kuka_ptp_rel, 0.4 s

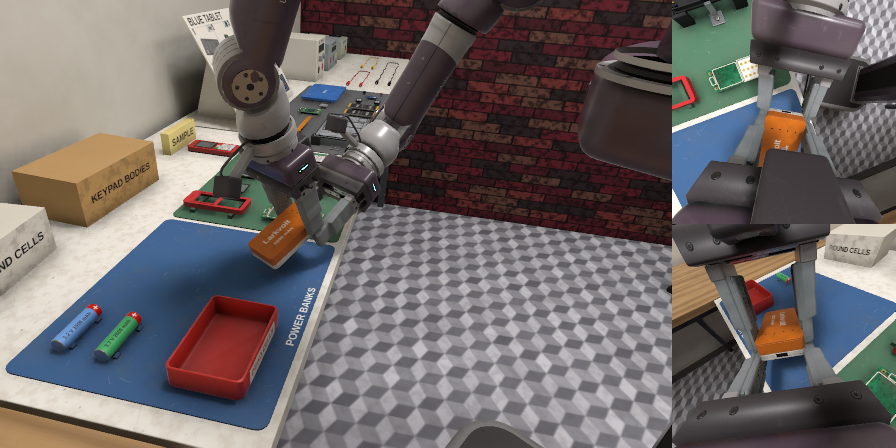R joints -35 79 23 54 109 49 26, 423 264 51, -1 86 -50, 100 1 0, 51. L joints 26 47 36 78 36 35 -148, 423 281 79, 0 -37 -93, -100 -1 0, 51. Torso joints 834. Base. Camera 16 665 395, 57 -65 -51, -73 -68 6

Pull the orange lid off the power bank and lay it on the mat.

R: GRIP(41.1)
L: PTP_REL {A1 0.57, A2 -1.54, A3 -0.48, A4 0.98, A5 -1.17, A6 0.95, A7 0.77}
L: GRIP(41.1)
